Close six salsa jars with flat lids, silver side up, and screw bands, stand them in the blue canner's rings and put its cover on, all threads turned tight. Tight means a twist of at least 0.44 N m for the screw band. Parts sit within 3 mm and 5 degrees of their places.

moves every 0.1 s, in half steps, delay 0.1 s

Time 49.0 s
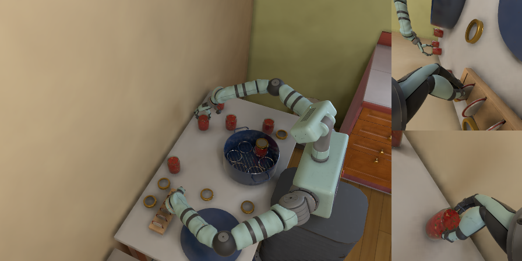C549 R499856580500600500401500517054t513507605i518574606m503574606e594795573 L463862456457588521456500410001t513469605i518456606m503456606e518806375

Rt500507500 Lt500494498i500506498m500499499
Rt500507499i500494500m500497499
Rt501515498i500489500m500494499 Lt500493498i499506498m500502499
R504496498t502524496i499483499m500491499
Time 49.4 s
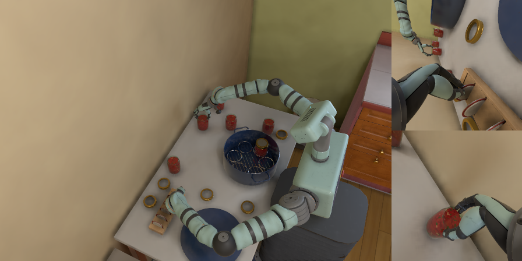C549 R499856580500600500401500517053t513509604i518575606m503574605e594795573 L463862456457588521456500410000t513468605i518457606m503455605e518806375

R503480495t502525496i499483499 Lt501493498i499507498
R504464486502502501500t502525495i499482498m500491499
R504458454502508501500e493458491
R505462417500512500500
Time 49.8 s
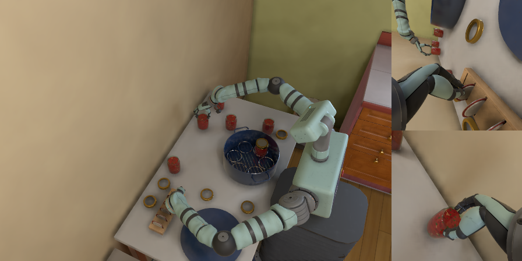C549 R499851576500600501402500520051t513510605i517574605m503574605e594790573 L463862456457588521456500410000t513468605i518457606m503456605e518806375

R507472393500514500500m501491499
R508484384500512500500
R506492383498512499500
R507496386498512499500
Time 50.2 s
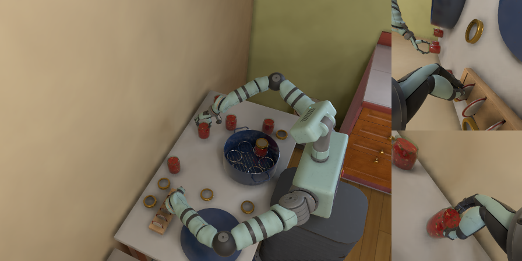C549 R500848552500600501404500529051t513510605i518574605m503573605e590781568 L463862456457588521456500410000t513468605i518457606m503456605e518806375

R507498393499510502500
R507502402500510500500e460484453
R506506415498510499500
R506510427498510499500
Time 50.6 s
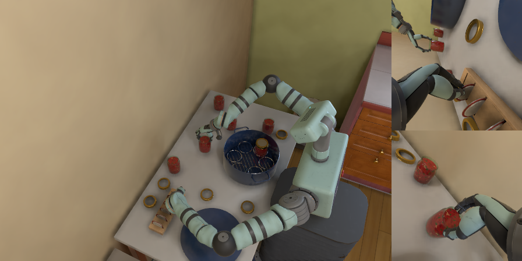C549 R501849530500600501407500536051t513510605i518574605m503573605e583777558 L463862456457588521456500410000t513468605i518457606m503456605e518805375

R505518447500510500500
R505522468499510502500
R505522484
R503518495
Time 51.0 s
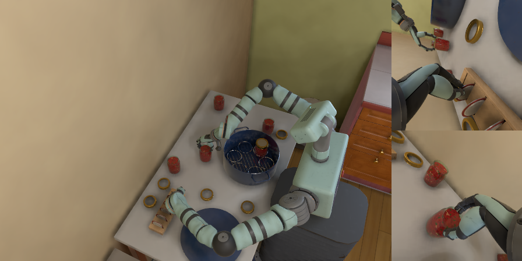C549 R501855522500600500409500542051t513510605i518574605m503573605e578779553 L463862456457588521456500410000t513468605i518457606m503456605e518806375

R504508500500500500500
hold
hold
hold
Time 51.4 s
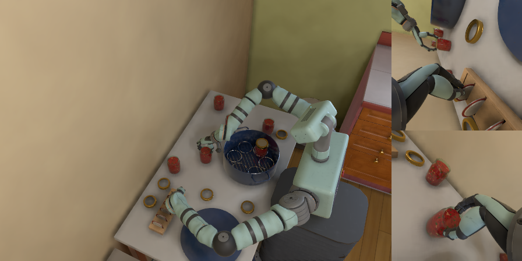C549 R502855521500600500409500542051t513510604i518574605m503573605e578780553 L463862456457588521456500410000t513468605i518457606m503456605e518806375

R502502501t501519497i500487499m500493499
R502496501t500507500i500496500m500498500
R503476502t500499500i500501500m500501500
R504456498t500499500i500501500m500501500
R503454467500494500500t500499500i500502500m500502500
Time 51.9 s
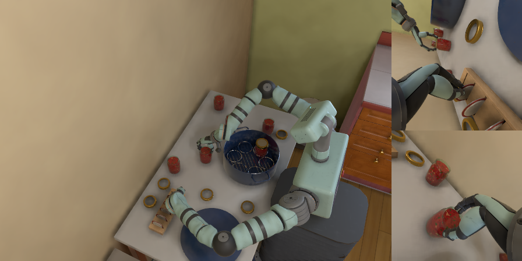C549 R501854521500600500409500542054t513508605i518574605m503574605e578779553 L463862456457588521456500410000t513468605i518457606m503456605e518806375

R503472432500488500500t500498500i500502500m500503500
R503498404500486500500t500491500i500507500m500507500e469496447
R501518387500486500500t500487500i500509501m500512500
R501530380500488500500t500488500i500507500
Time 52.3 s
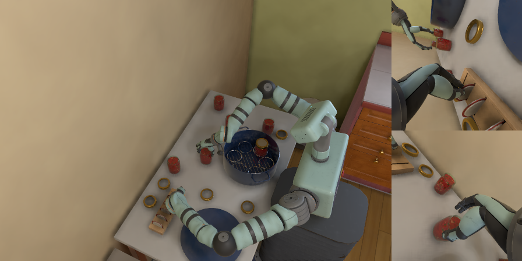C549 R502850505500600501406500534065t513502605i518580605m503580606e573776542 L463862456457588521456500410000t513468605i518457606m503456605e518806375

R501534380499490502500i500505499m500505499
R502538385499490502500i500501500m500500499
R503540393500488500500m500499500
R503540411500488500500
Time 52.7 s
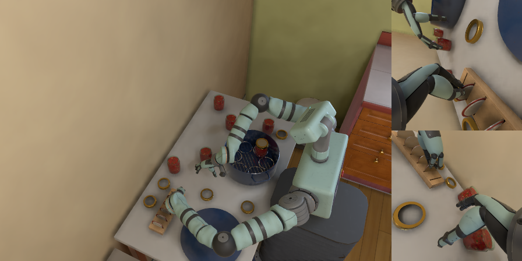C549 R501858479500600501404500527081t513493604i518587605m503586605e565783524 L463862456457588521456500410000t513468605i518457606m503456605e518806375

R502538434499490502500
R502532462499492502500
R503522483499494502500
R503512495
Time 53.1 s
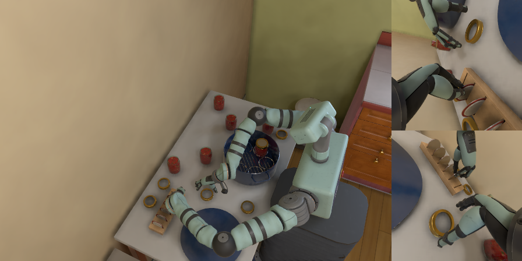C549 R501866466500600501402500520080t513493604i518586605m503586605e563790517 L463862456457588521456500410000t513468605i518457606m503456605e518806375

hold
hold
hold
hold
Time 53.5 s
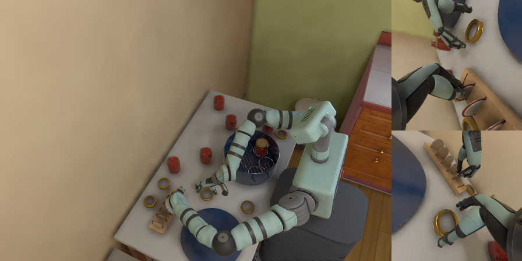C549 R501868466500600501402500519080t513493604i518586605m503586605e563791517 L463862456457588521456500410000t513468605i518457606m503456605e518806375

R503496502
R504496505 L503496502
hold
R503496502
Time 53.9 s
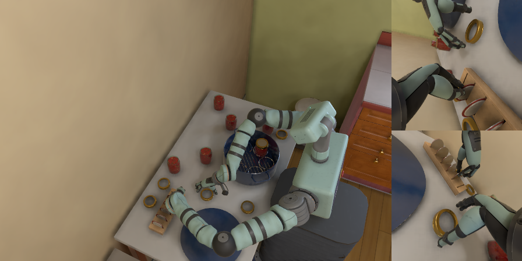C549 R502868466500600501402500519080t513493604i518586605m503586605e563791517 L463862456457588521456500410000t513468605i518457606m503456605e518806375

hold
hold
R502510501t500502500i500498500
R500522500t500508502i500496501m500498500
R500524500497502501500t500502500i500499500
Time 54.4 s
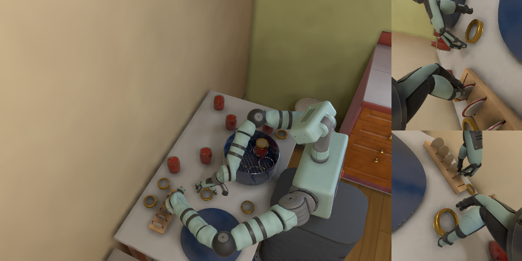C549 R501870466500600501402500519077t513496605i518584606m503586605e563793517 L463862456457588521456500410000t513468605i518457606m503456605e518806375

R503522499t500505501i500498501
R503512499t500513501i499492501m500496500
Rt500501500i500499500m500499500e499502490
Rt500507500i500495500m500496500
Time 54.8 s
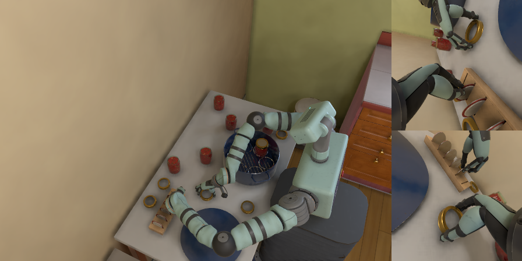C549 R501874466500600499402500520065t513504606i517579607m503583605e563795516 L463862456457588521456500410000t513468605i518457606m503456605e518806375

Rt500506500i500496500
Rt500493499i500503499m500501500
Rt500489498i500505499m500502500
Rt500492499m500496500 L502494501
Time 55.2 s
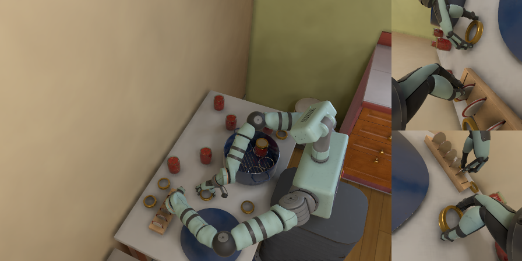C549 R501874466500600500402500520070t513499605i518581606m503582605e563794516 L463862456457588521456500410000t513468605i518457606m503456605e518806375

Rm500489500 L502490501
Rm500488500 L504486500
Rt500506501i500496501m500501500 L504478500
Rt501517501i500489501m500501500 L503472502
